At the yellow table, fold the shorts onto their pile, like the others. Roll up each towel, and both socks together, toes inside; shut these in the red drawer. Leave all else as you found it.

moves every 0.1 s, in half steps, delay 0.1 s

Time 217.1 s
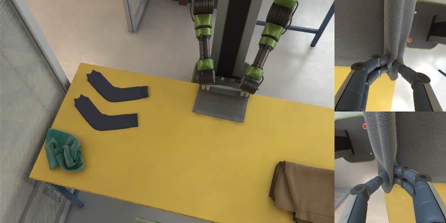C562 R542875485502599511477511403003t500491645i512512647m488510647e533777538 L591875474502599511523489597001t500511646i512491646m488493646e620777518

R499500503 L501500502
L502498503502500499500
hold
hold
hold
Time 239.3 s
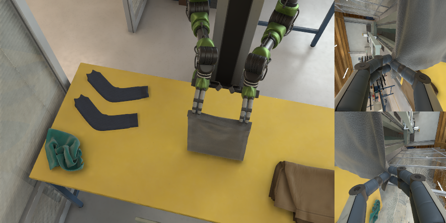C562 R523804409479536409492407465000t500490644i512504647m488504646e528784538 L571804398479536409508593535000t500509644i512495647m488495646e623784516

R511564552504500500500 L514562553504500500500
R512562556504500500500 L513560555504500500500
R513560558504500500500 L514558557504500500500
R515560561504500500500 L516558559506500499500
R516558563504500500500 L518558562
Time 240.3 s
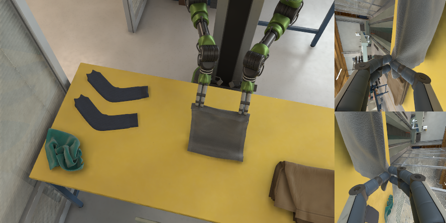C562 R528829432479542412491409459000t500490644i512504647m488504646e527787560 L576829421480542412510591541000t500509644i512495647m488495646e634787535

R516558568 L517556565
R515558566506500499500 L517556565506500499500
R514558567 L517556565
R514556564504500500500 L516556563503500498500
R514558564504500500500 L517556560503500498500
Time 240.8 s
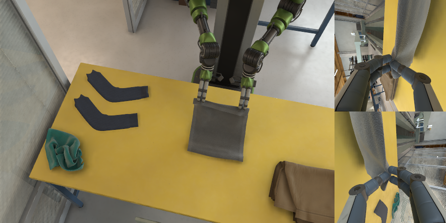C562 R531840445480546413490411455000t500490644i512504647m488504646e525786570 L580841434480546413510589545000t500509644i512495647m488495646e640786543

R513558563506500499500 L517558560506500499500
R515560561 L517558560
R513560563506500499500 L518558562506502499500
R515560561 L517558560
R513558563506500499500 L518558562506500499500
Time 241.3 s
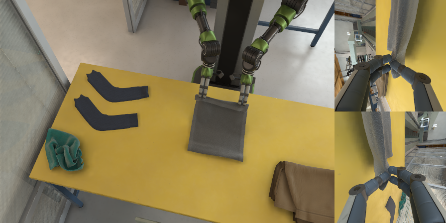C562 R534854459480549415489413452000t500490644i512504647m488504646e521785578 L583854448481549415511587548000t500509644i512495647m488495646e646785549

R514558564 L518558562
R514556564504500500500 L518556562504500500500
R515556566504500500500 L516556563503500498500
R515554566 L516554563503500498500
R514554567 L517552565
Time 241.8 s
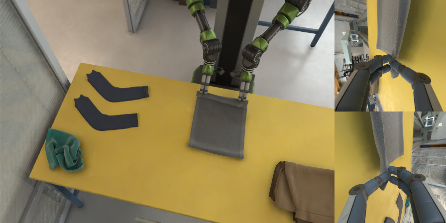C562 R537864470480551416488414450000t500490644i512504647m488504646e518784581 L585864459481551416512586550000t500509644i512495647m488495646e650784551

R514550567502498499500 L519548564
R514546564 L519544564
R513540563 L518540562
R513536558 L517534558
R511530552 L513530551
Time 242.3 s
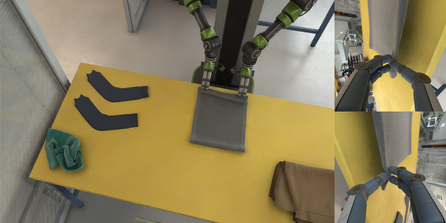C562 R540874483481552417488415449000t500490644i512504647m488504646e513783584 L588874472481552417512585551000t500509644i512495647m488495646e656783551

R508528547 L511526545
R507524541 L513524539
R506522536 L511522533
R506518529 L510518527
R505514523 L507514522
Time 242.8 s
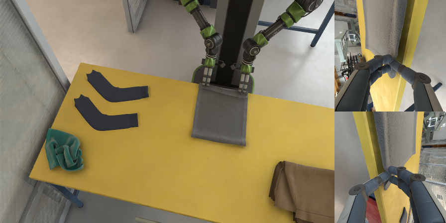C562 R542879493481552417488415449000t500490644i512504647m488504646e508782583 L591879481481552417512585551000t500509644i512495647m488495646e661782547

R502510515 L504510514
L503506508
hold
hold
hold
R498500501507500500500 L502498499506500499500
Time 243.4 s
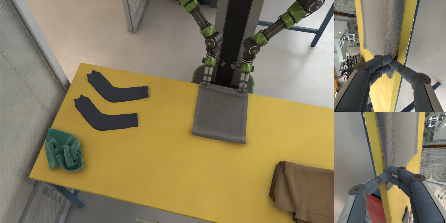C562 R543881495481552417488415449000t500490644i512504647m488504646e507782582 L591881484481552417512585551000t500509644i512495647m488495646e661782546

R498496501513500499500 L500496500512500497500
R497492499523502495500 L499492498523500495500
R496490498531502493500 L498488497531500493500
R496486493535500492500 L497486495537500491500
R497484492537500491500 L497484492540500492500
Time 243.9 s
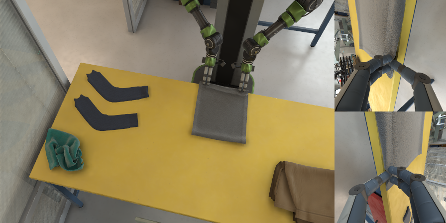C562 R542880495482561423486421440000t500490644i512504647m488504646e509782584 L591880483483561423514579559000t500509644i512495647m488495646e660782549

R498482489539500490500 L496482490540500492500
R497482488539500490500 L497482488540500492500
R497480483539500490500 L496480486539500490500
R496480482539500490500 L496480482539500490500
R494482480541500491500 L494480480539500490500
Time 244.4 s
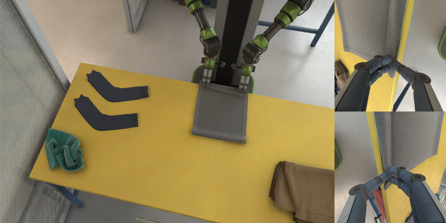C562 R542877493486581443482441421000t500490644i512504647m488504646e517783583 L591877482487581443518559579000t500509644i512495647m488495646e652783552

R493486478541500491500 L495484477539500490500
R494490475541500491500 L494490475540500489500
R493494474539500490500 L495494473540500489500
R493496474539500490500 L495496473540500489500
R493496474540500492500 L495498473540500489500
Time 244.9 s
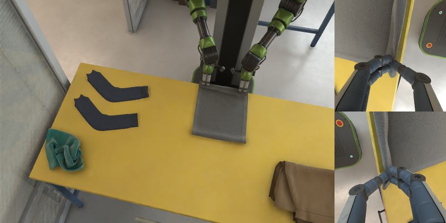C562 R541875489492595468479467408000t500490644i512504646m488504646e524786569 L590875478492595468521533592000t500509644i512495647m488495646e640786543

R493498474540500492500 L493498474539500490500
R491498475537500491500 L494498475536500489500
R492502476532500491500 L495500477532500491500
R493504478531500493500 L496504479531500493500
R496510482529500494500 L496510479528500492500
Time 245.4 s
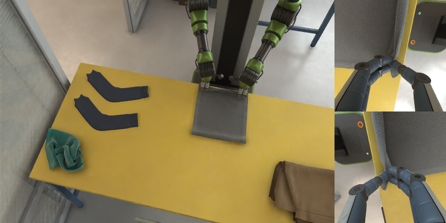C562 R540875484499600495477495403000t500490644i512504646m488504646e528786549 L588875473499600495523505597000t500509645i512495646m488495646e628786526

R494512483527500495500 L496512482526500493500
R496512486521500496500 L498512485520500494500
R496508490515500498500 L499510491514500496500
R498506497 L500506496508500497500
hold
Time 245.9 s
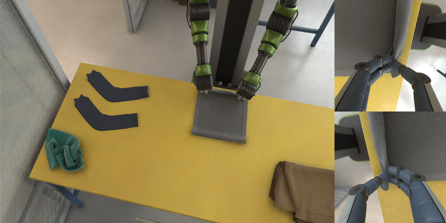C562 R539877480503599513478513403000t500490644i512504646m488504646e529782532 L588877469503599513523487597000t500509645i512495646m488495646e620782511

R499500503500500500500 L501500502
hold
R499500503
hold
R500500504498500501500 L502500503
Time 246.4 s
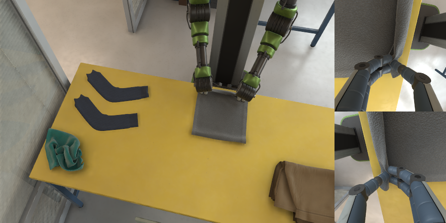C562 R539877480503599515478515404000t500490644i512504646m488504646e529782530 L587877469503599515522485596000t500509645i512495646m488495646e619782509

R500494507496500500500 L503494505496500500500
R502490511492500503500 L504490510491500501500
R502484515489500502500 L504484514489500502500
R503480517488500503500 L504480518487500501500
R504480518488500503500 L504480518487500501500
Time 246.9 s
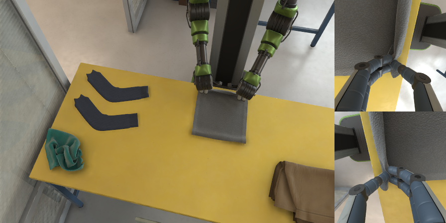C562 R539876481503599512477512403000t500490644i512504646m488504646e528783534 L588876470503599512522488597000t500509645i512495646m488495646e621783513

R504480518488500503500 L506482517487500501500
R503482517488500503500 L505482516488500503500
R503486512490500504500 L505486511490500504500
hold
R500498500 L502498499498500501500
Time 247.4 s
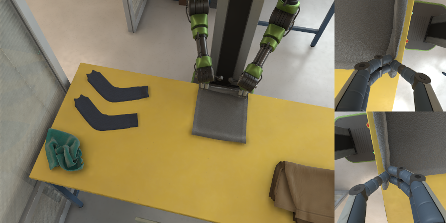C562 R540872484501600504477504403000t500490644i512504646m488504646e528785545 L588872473501600504522496597000t500509645i512495646m488495646e626785522

R496504490502500499500 L498504489503500498500
R494506483506500499500 L496506482506500499500
R493510481509500499500 L496510479508500497500
R494510480511500498500 L496510479510500496500
R496510482511500498500 L496510482510500496500
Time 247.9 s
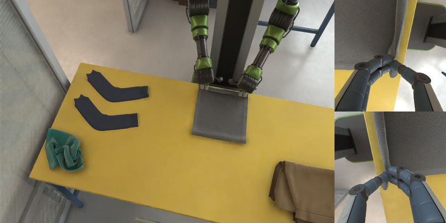C562 R539873481501600507477507403000t500490644i512504646m488504646e528784539 L588873470501600506522493597000t500509645i512495646m488495646e623784516

R496510482510500496500 L497510483510500496500
R495510484508498497500 L498510485511500498500
R494512487508498497500 L499512487509500499500
R496514490509500499500 L497512488508500497500
R497512492 L499512491506500499500
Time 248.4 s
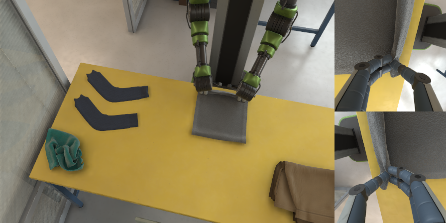C562 R539875478503599513478513403000t500490644i512504646m488504646e528782530 L587875467503599513522486597000t500509645i512495646m488495646e619781509

R499510494504500500500 L499510494
L501506497502500499500
L501502502502500499500
R499500503 L501500502
R499500503500500500500
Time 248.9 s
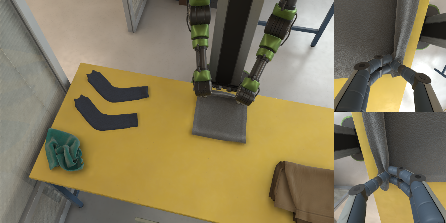C562 R538877476504599516478517404000t500490644i512504646m488504646e528779524 L587877465504599517522483596000t500509645i512495646m488495646e616779503

hold
hold
Rt500519490i500484492
Rt500511494i500492495m500494495 Lt500489494i500508495m500506496
Rt500497499i500508499m500509499 Lt500504499i500492499m500491500
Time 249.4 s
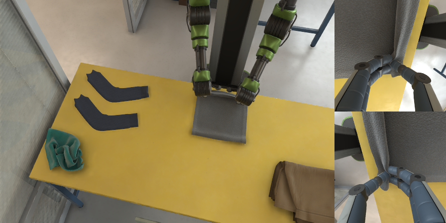C562 R538878476504599517478517404000t500490644i512504646m488504646e528779523 L587877465504598517522483596000t500509645i512495646m488495646e616779503

Rt500486501i500519501m500519501 Lt500515501i500481500m500481501
Rt500483502i500521501m500520501 Lt500517501i500480501m500480501
Lm500486501
Rt500495500i500507500m500507500 Lt500505500i500494500m500494500
Rt500499500i500501500m500502500 Lm500499500
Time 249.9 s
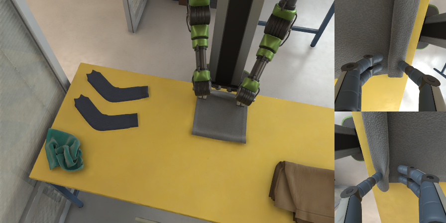C562 R538878477504599517478517404033t500474646i512524647m488524646e528779524 L587877465504598517522483596033t500526645i512476647m488476647e616779503

hold
R500498500
R502498499 L500498500
hold
R502498499
L499500498
R499498498 L499500498498500501500
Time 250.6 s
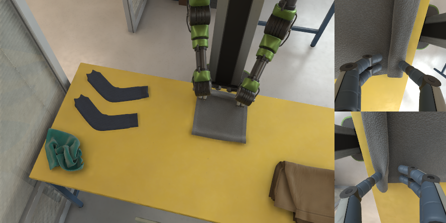C562 R538877476504599517478517404033t500474645i512524647m488525646e528779523 L587877465504598517522483596034t500526645i512475646m488475646e616779502

R499498498498500501500 L501500497
R498498497 L501498497
R499500498 L501498497497502499500
R500500496 L498498497
R499500494497500499500 L497498495496500500500
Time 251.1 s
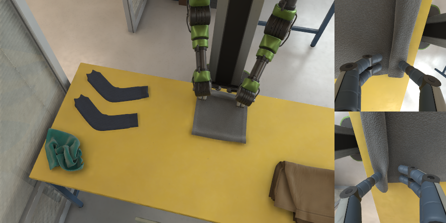C562 R538877475503599516478516404033t500474645i512524647m488525646e528779523 L586878464504599516522484596034t500526645i512475646m488475646e616779502

R497498492 L497498492
R498498489494500501500 L498498489494500501500
R496498486494500501500 L498498485494500501500
R498498485492500503500 L497498483492500503500
R495498484492500503500 L497498483492500503500
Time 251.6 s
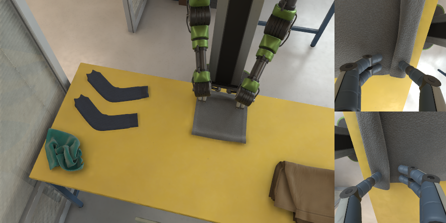C562 R537878473503599513478513403033t500474645i512524647m488525646e528778522 L586877461503599512522487597034t500526645i512475646m488475646e616779502

R497498488490500504500 L497500488490500504500
R497498492489500502500 L497498492489500502500
R499492498489500502500 L499492498489500502500
R501486502489500502500 L499484503489500502500
R502478503489500502500 L500478504490500504500
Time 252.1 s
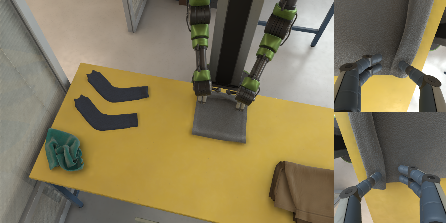C562 R537877470502600506477506403033t500474645i512524647m488525646e528780524 L585877459502600505523494597034t500526645i512475646m488475646e617779504

R501472506490500504500 L501474506490500504500
R501472506489500505500 L503474508489500502500
R503478508488500503500 L503478508489500502500
R504484514489500502500 L504484514489500502500
R504488521489500502500 L506486520488500503500
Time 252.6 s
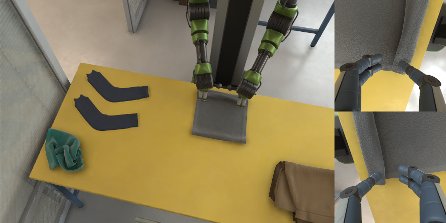C562 R537872471499600498477498403033t500474645i512524647m488525646e528783533 L585872459500600498523502597034t500526645i512475646m488475646e621783512

R506490529489500502500 L506490529488500503500
R509492537488500503500 L509492537488500503500
R510492543488500503500 L510494543490500504500
R511494545489500502500 L513494546490500504500
R509496541492500503500 L512496542492500503500
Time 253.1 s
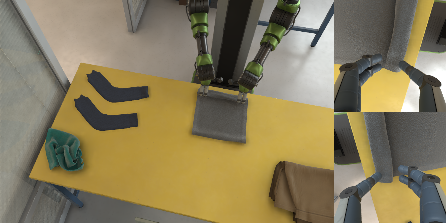C562 R538870477498599490477490403033t500474645i512524647m488525646e528786546 L587871466498599490523510597034t500526645i512475646m488475646e626785523

R509498532494500501500 L510498534494500501500
R506500520 L506498520496500500500
hold
R500500504
hold
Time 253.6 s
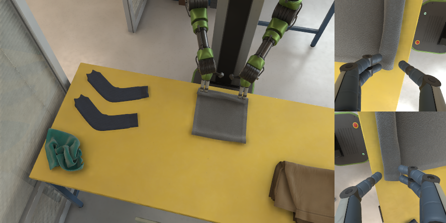C562 R540870482497599487478486404033t500474645i512524647m488525646e527786554 L588870471497599486522514596034t500526645i512475646m488475646e631786530

hold
hold
R501500506 L501500506
R504502510 L502502511
R505504516 L502506515
R506506520 L503508520
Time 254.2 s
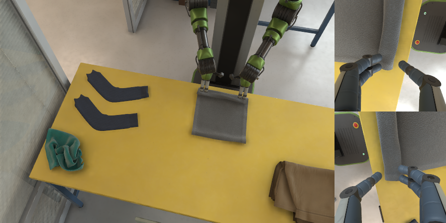C562 R540871483497599487477487403033t500474645i512524647m488525646e527786555 L588870472497599486522514596034t500526645i512475646m488475646e631786531

R504508521498500501500 L504510521
R504510521 L504510521
R504512518 L504512518
R505514516 L503512517501500502500
R503514512 L503514512
